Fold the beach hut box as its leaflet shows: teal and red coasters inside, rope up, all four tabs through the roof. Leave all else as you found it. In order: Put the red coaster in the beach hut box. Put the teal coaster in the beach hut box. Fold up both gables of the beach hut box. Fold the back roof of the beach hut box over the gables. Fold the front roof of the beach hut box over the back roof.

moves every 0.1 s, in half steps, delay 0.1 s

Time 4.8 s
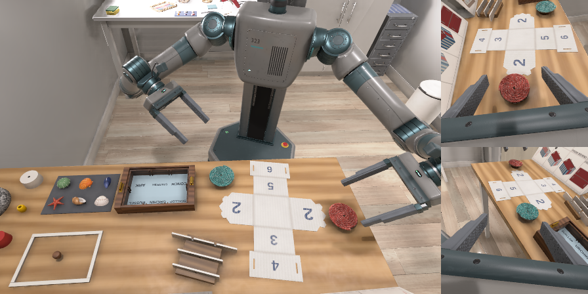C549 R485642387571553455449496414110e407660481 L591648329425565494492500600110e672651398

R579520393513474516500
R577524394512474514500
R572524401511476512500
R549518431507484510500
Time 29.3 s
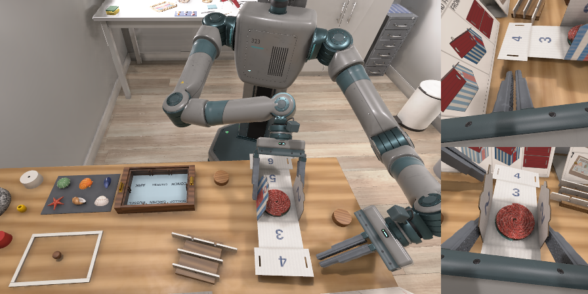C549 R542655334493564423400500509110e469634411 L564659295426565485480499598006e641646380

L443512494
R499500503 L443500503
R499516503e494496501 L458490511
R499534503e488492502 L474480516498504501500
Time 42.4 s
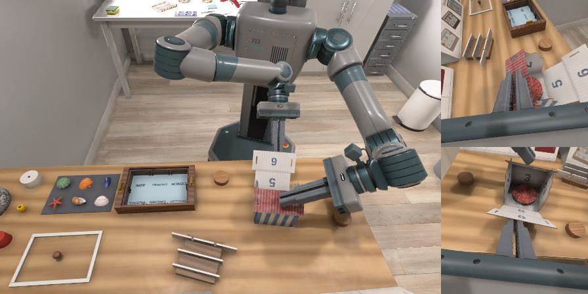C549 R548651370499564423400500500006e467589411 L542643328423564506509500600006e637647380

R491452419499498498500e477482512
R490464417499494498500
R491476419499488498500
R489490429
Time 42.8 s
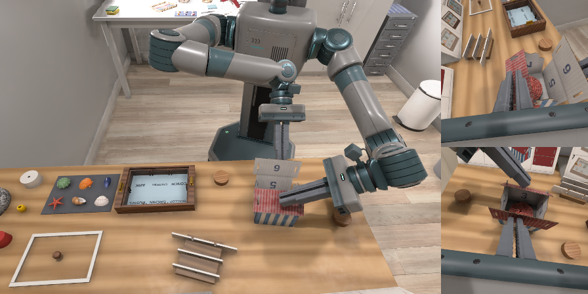C549 R547644357501565424400500499006e464585413 L542643328423564506509500600006e637647380

R491496437
R494490438
R497480434e508498498
R498484445
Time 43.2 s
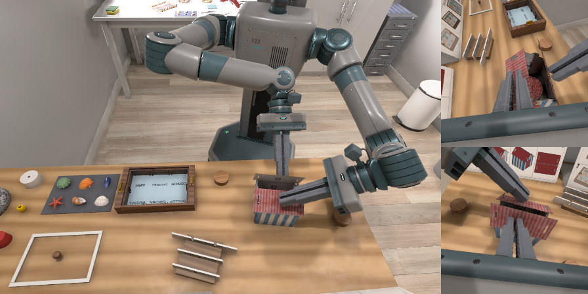C549 R546643345504565424400500495006e461587414 L542643328423564506509500600006e637647380

R497496461
R497512477
R498518488
hold
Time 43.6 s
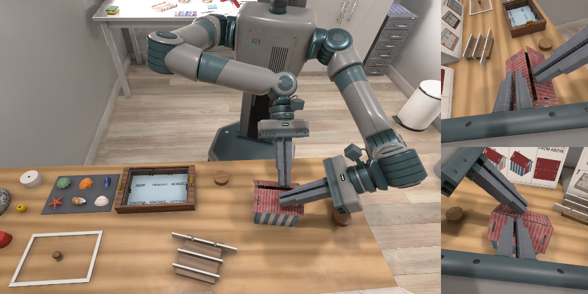C549 R546642339504565424400500495006e462587413 L542643328423564506509501600006e637647380

R500508500
hold
hold
R499478507 L504476503
R499450514500500500527 L512450501501500497528
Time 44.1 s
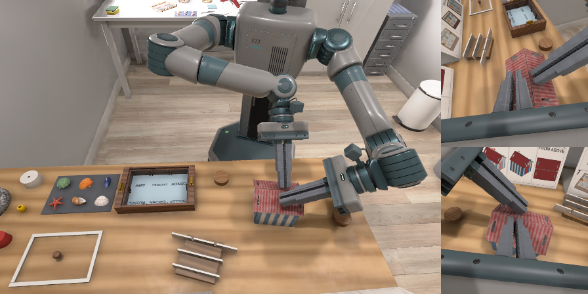C549 R546643338504564423400500495006e462588413 L542643328423564506509501600006e637647380

R496424536 L531424499
R497412558500500500540e487440523 L554412499500500500540
R495414580500500500529e485436526 L573412497500500500528
R495416589500500500533e484434529 L586414495500500500530
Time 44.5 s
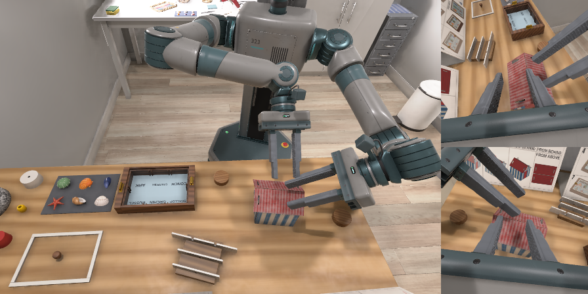C549 R546634342504564423400500495057e461582415 L546634328424564507509500600060e639641378

R493418594e483436532 L591416493
R495422593 L588422494
R495444568 L563442496
R496468540 L534468500
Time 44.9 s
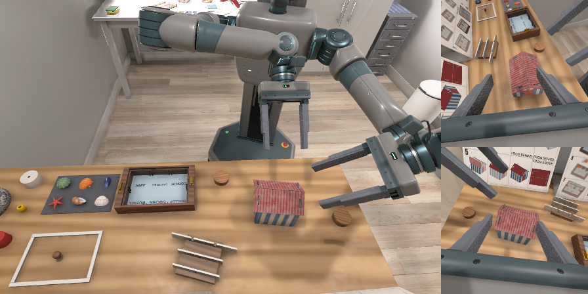C549 R545623355504564423400500495090e458571420 L558623327424564506508500600090e645633378

R497490515 L512488501
hold
hold
hold
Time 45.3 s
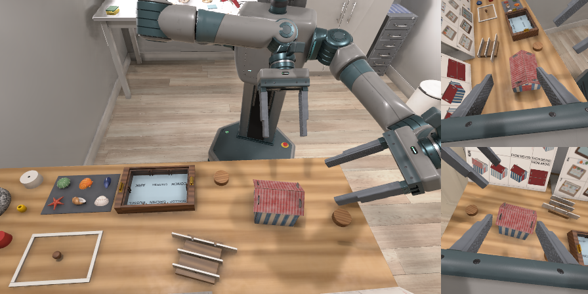C549 R545617361504564423400500495090e458568422 L565617326424564507509500600090e646630378

hold
hold
hold
hold
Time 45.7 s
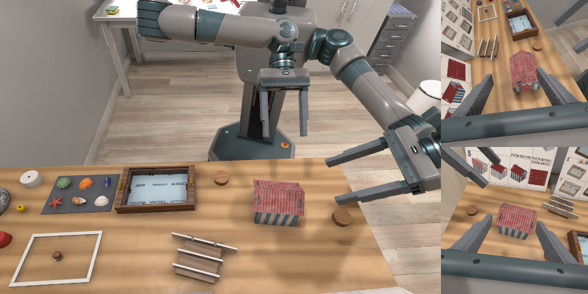C549 R545617361504564423400500495090e458568422 L565617326424564507509500600090e647630378

hold
hold
hold
hold
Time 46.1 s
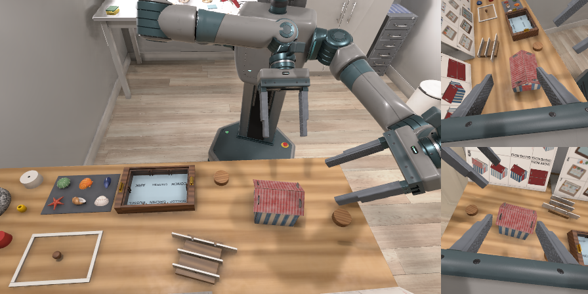C549 R545617361504564423400500495090e458568422 L565617326424564507509500600090e647630378

hold
hold
hold
hold
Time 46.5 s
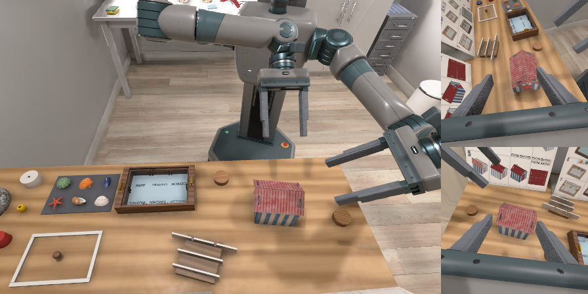C549 R545617361504564423400500495090e458568422 L565617326424564507509500600090e647630378

done
